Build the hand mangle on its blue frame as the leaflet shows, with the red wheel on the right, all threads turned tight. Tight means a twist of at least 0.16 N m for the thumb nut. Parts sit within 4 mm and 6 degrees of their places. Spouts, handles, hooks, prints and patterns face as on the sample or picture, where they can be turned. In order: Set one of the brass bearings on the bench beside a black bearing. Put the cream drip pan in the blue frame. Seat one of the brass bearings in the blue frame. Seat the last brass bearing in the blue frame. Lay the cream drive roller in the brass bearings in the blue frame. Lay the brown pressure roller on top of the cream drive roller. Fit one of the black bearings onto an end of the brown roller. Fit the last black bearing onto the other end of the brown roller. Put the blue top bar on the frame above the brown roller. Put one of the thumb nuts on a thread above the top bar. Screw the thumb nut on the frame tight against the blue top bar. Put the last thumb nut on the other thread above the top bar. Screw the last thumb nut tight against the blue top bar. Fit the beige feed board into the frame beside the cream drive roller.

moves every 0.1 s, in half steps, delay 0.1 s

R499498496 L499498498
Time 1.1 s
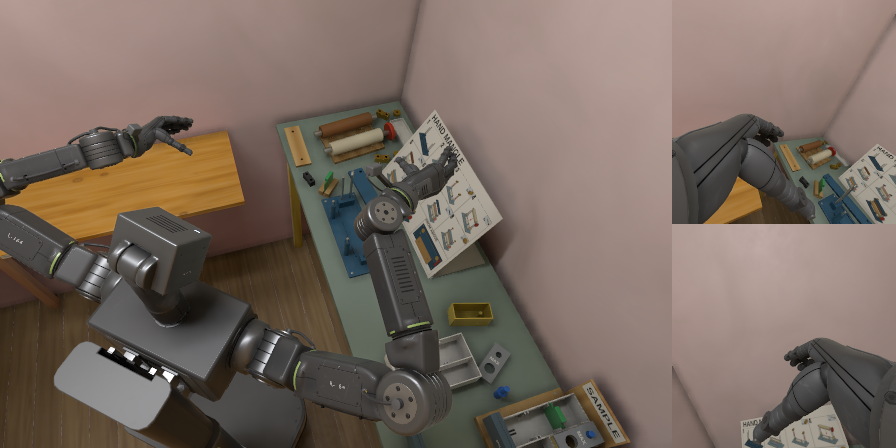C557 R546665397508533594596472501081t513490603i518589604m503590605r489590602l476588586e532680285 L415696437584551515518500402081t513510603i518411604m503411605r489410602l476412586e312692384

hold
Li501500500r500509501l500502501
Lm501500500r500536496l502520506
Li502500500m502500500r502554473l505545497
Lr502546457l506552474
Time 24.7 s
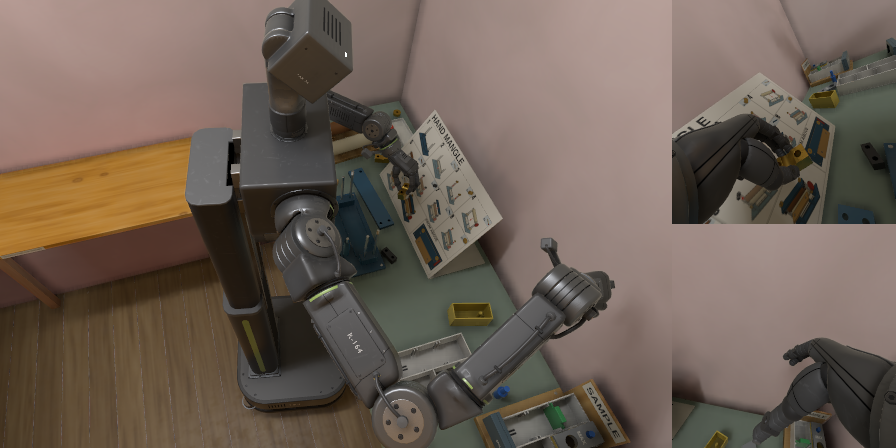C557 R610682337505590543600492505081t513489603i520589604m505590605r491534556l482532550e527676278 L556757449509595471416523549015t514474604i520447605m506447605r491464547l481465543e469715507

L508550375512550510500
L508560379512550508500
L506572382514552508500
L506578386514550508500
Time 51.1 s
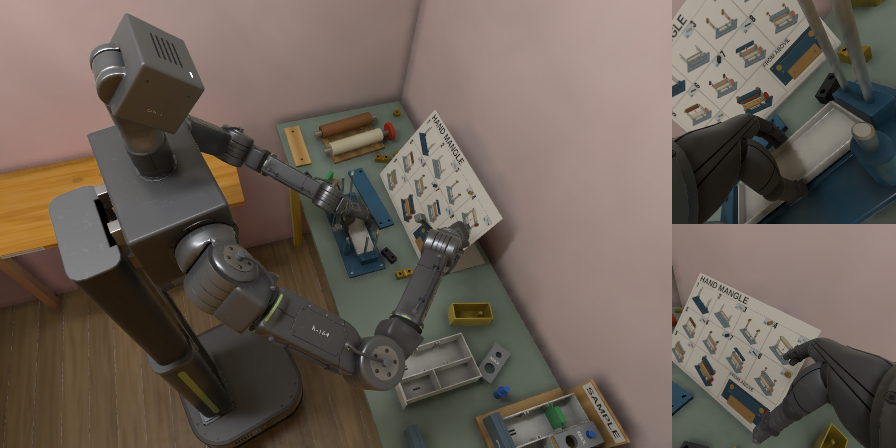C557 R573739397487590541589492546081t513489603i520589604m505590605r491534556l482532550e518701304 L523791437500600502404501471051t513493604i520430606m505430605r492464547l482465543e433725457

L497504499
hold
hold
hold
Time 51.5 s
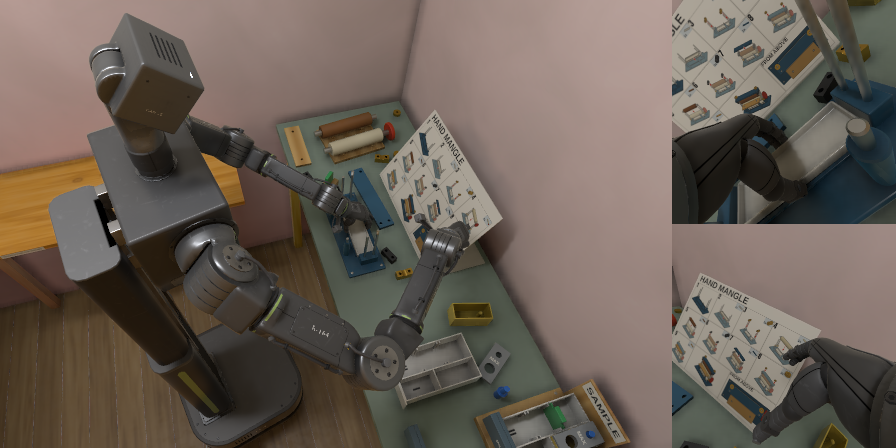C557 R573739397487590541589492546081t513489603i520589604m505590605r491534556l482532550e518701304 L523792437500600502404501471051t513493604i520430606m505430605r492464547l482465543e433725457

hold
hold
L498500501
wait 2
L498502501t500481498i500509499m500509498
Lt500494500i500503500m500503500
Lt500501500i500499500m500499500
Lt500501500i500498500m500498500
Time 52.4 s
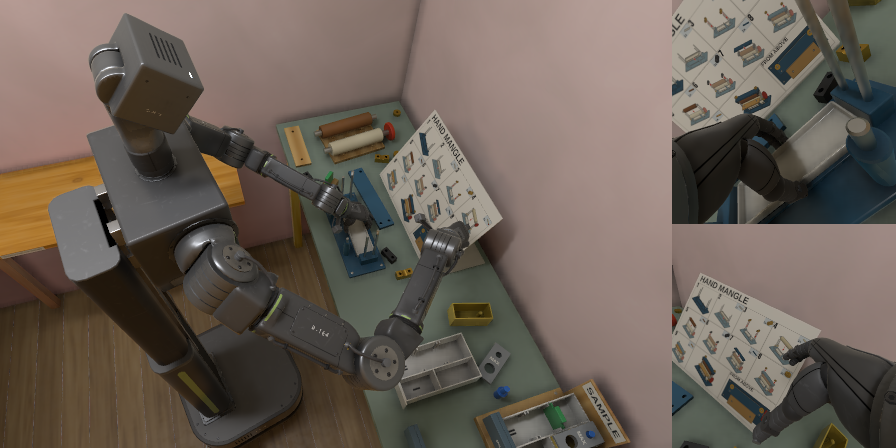C557 R573739397487590541589492546081t513489603i520589604m505590605r491534556l482532550e518701305 L523792437500600502404501471052t513495604i520430606m505430605r492464547l482465543e433725457

Lt500501500i500497500m500497500
Lt500501500i500497500m500496501
Lt500505500i500494500m500493501r500501501l500500501
Lt500509500i500490500m500487501r500502503
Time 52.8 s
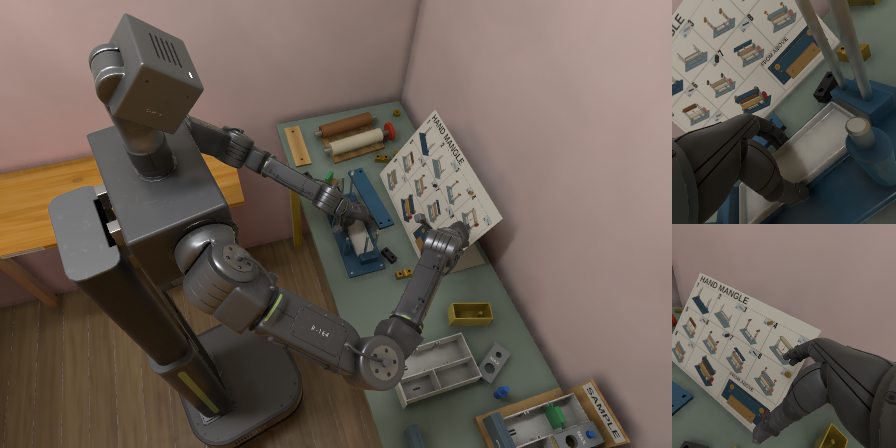C557 R573739397487590541589492546081t513489603i520589604m505590605r491534556l482532550e518701305 L523792437500600502404501471056t513497604i520427606m505429605r492464547l482465543e433725457

Li500493500m500490500r500501505l501502504
Lt500504500m500495500r500501504l501503504
Lt500499500l501502504
Lm500501500r500500502l500500503
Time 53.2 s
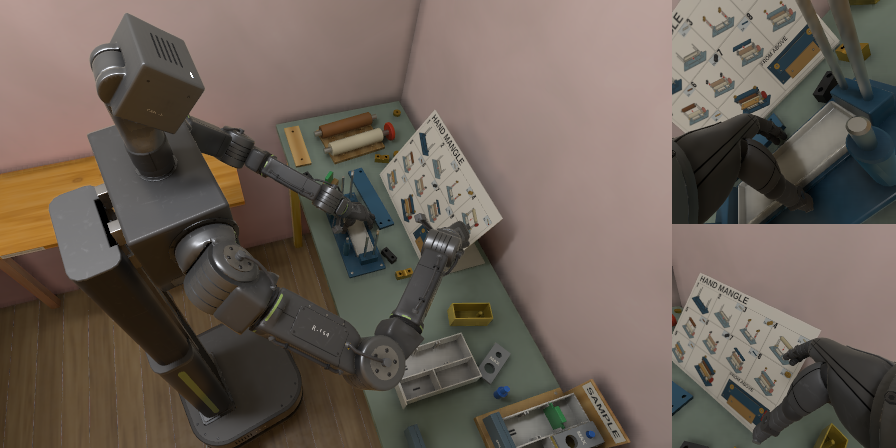C557 R573739398487590541589492546081t513489603i520589604m505590605r491534556l482532550e518701304 L523793437500600502404501471075t513505604i520419606m505417606r492466551l482467546e433725457

Lr500500502
Ll500500502
Lr500500502
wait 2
R494508500500502500500t500505501i500494501m500495500 L498492501r500500501
R487522501500504500500 L496484501
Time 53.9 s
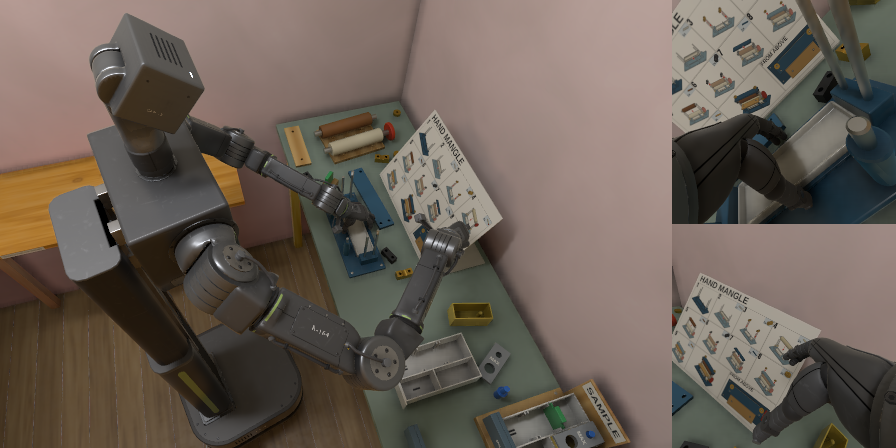C557 R573739397487590541589492546081t513489603i520589604m505590605r491534556l482532550e518701304 L523793437500600502404501471072t513503604i520419606m505418606r492466555l482467550e433725457

R479544502502506499500t500504501m500495500 L493470503499502498500
R473564502502510499500t500504501m500499500 L487458505500502494500
R463590503501512502500t500510502i500496501m500497501r500500499l500501499 L475444507498506488500
R454610503501516502500t500502500i500499500m500499500r500500499l500501500 L464436514497508482500
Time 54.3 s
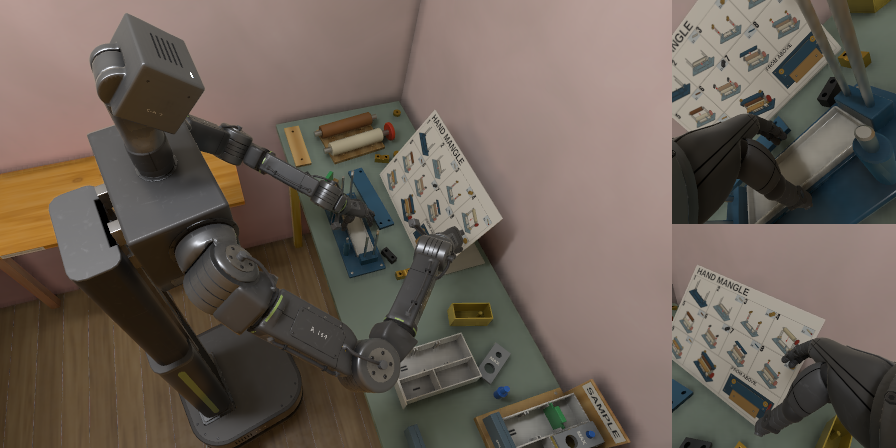C557 R571746398488590542590492542076t513495605i520583605m505585605r491534556l482532550e516704304 L522788438502600502404502472072t513503604i520419606m505418606r492466555l482467550e432725459

R450626504500516504500t500506501i500497501m500496500l500501499 L448428522494512474500
R448634503498516507500t500508501i500495501m500495500r500500497l501500498 L436424529494516468500
R452632503497514508500t500497500i500502500m500500499r500500501l501500500 L423422534493518464500e387466573
R458624501497512510500t500494499i500503499m500502500r500500501 L414420537490520463500
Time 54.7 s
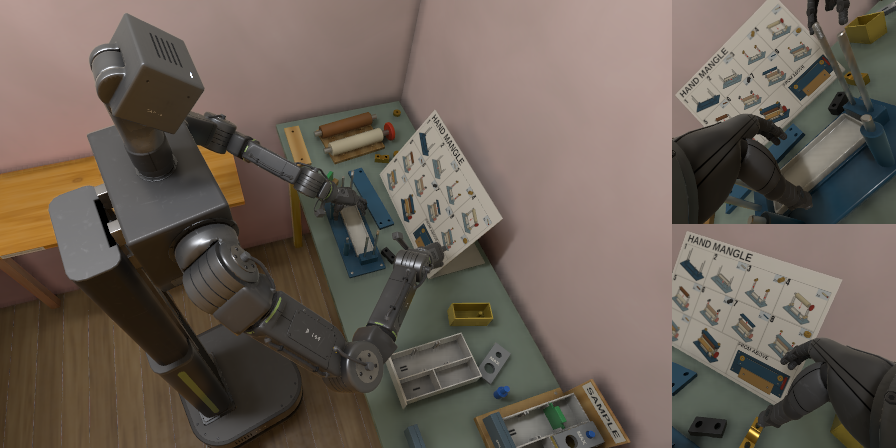C557 R564764398489590543593494535066t513502606i520580606m505581605r492534554l482533549e510713306 L516778440514599500404513477072t513503604i520419606m505418606r492466555l482467550e420723467

R467606502497508508500 L412416544487524466500
R477588500498506505500l500500501e482526531 L415412552485526472500
R485562499e490516525 L425406561481528479500
R491542499e494510519 L436406569480530486500
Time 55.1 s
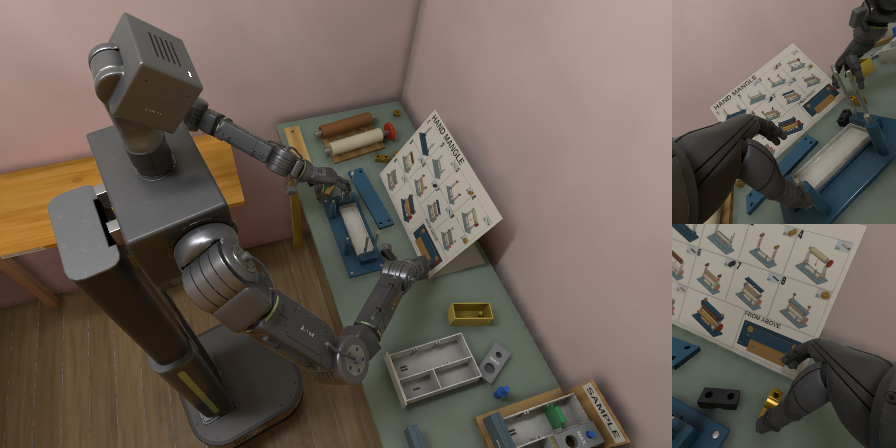C557 R558783399487590542595500530074t513496605i520582605m505583605r492534555l482533550e504721311 L502763448533594490406531489072t513503604i520419606m505418606r492466555l482467550e401714479

Re496506512 L454410571481528494500
L468414572481526501500
R499502498 L479426568484522504500e507362551
L487440556489516504500
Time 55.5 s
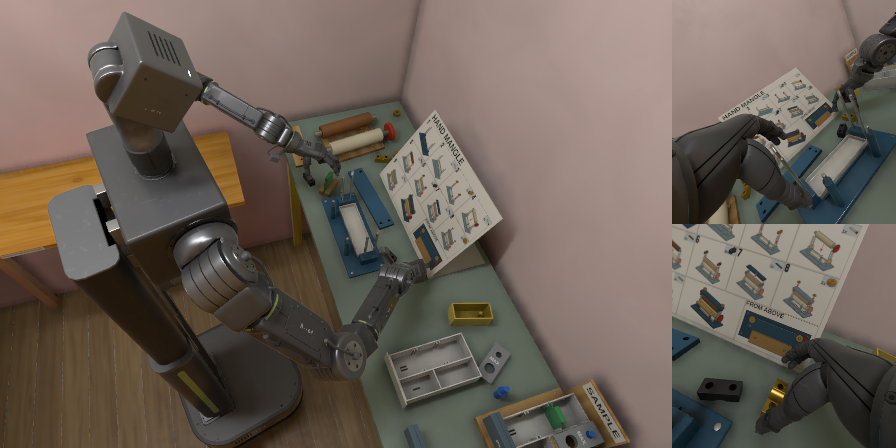C557 R558787399487590542596500530074t513496605i520583605m505583605r492534555l482533550e503722313 L495750458532591475406533501072t513503604i520419606m505418606r492466555l482467550e393694491

L492454541491510504500
Re501498502 L496464540495504504500e523420517
L498468539497504503500
L496472534496506506500
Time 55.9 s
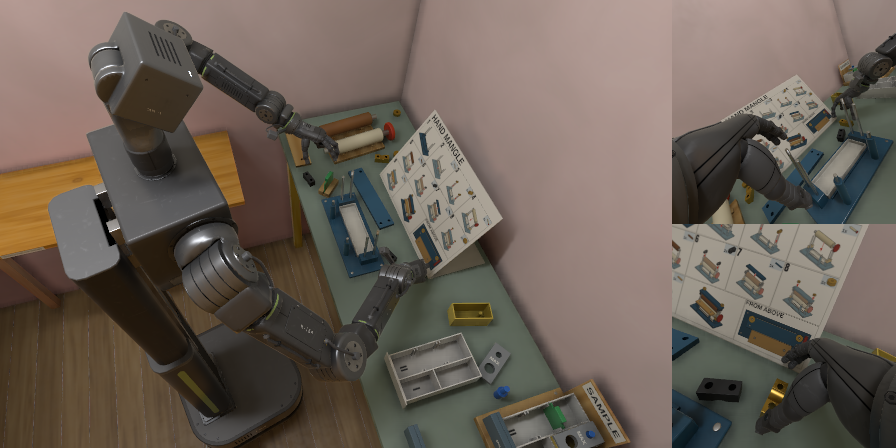C557 R558787399487590542596500530074t513496605i520583605m505583605r492534555l482533550e503722313 L494743464528591469405532505072t513503604i520419606m505418606r492466555l482467550e396676496

L496472523495508504500
L496478512
L497486503497504499500
hold
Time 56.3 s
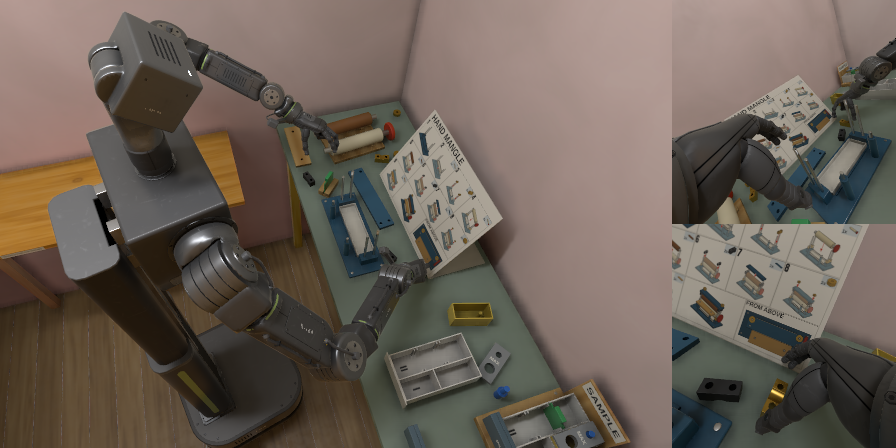C557 R558787399487590542596500530074t513496605i520583605m505583605r492534555l482533550e503722313 L493739469525591466405529508072t513503604i520419606m505418606r492466555l482467550e394676496

R499500498
hold
hold
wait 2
L499498496
